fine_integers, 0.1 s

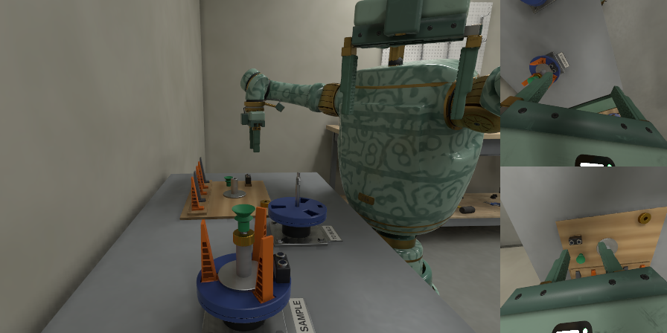R 384 -286 152, -1 0 -100, 29 96 0, 54. L 524 350 314, 0 0 -100, -48 88 0, 110. Base. Camera 854 599 330, -44 -86 -24, -89 46 0
38415,-28567,15170,-4646,-31009,20,5391,52384,34964,31363,7687,-30412,48,11000,0,0,0

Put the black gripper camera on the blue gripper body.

38695,-30693,10863,-5602,-30847,7,5391,52462,35297,31362,7748,-30438,-61,11000,3,11,1
